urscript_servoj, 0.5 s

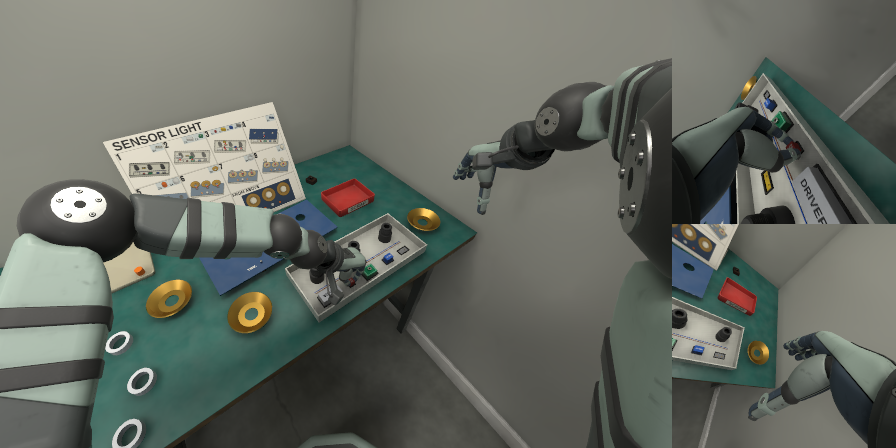R joints 162 -17 -39 108 -44 -21 6, 501 -273 259, 0 0 -100, 100 0 0, 81, tips 13 -10 103, 18 89 104, 3 90 105, -11 90 102. L joints 114 12 55 102 25 4 -55, 476 -62 21, 1 -1 -100, -54 84 -2, 1, tips 13 -30 104, 13 -48 105, 6 -38 53, -8 -36 47. Torso joints 623. Base. Head -3 45. Camera 132 -4 559, 70 -4 -71, -6 -100 0
servoj([2.8355, -0.2977, -0.6829, 1.8821, -0.7673, -0.3752, 0.1017]) # right
rq_move(0) # right
set_thumb([0.013, -0.010, 0.103]) # right
set_index([0.018, 0.089, 0.104]) # right
set_middle([0.003, 0.090, 0.105]) # right
set_ring([-0.011, 0.090, 0.102]) # right
servoj([1.9969, 0.2029, 0.9681, 1.7886, 0.4353, 0.0693, -0.9572]) # left
rq_move(252) # left
set_thumb([0.013, -0.030, 0.104]) # left
set_index([0.013, -0.048, 0.105]) # left
set_middle([0.006, -0.038, 0.053]) # left
set_ring([-0.008, -0.036, 0.047]) # left
set_torso([0.623])
set_base([0.000, 0.000, 0.0000])
set_head([-0.0602, 0.7880])

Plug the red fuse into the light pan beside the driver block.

servoj([2.8326, -0.2956, -0.6815, 1.8752, -0.7665, -0.3783, 0.1049]) # right
servoj([1.9962, 0.1983, 0.9622, 1.7818, 0.4347, 0.0618, -0.9574]) # left
rq_move(255) # left
set_thumb([0.018, -0.064, 0.085]) # left
set_index([0.020, -0.017, 0.086]) # left
set_ring([-0.008, -0.036, 0.046]) # left
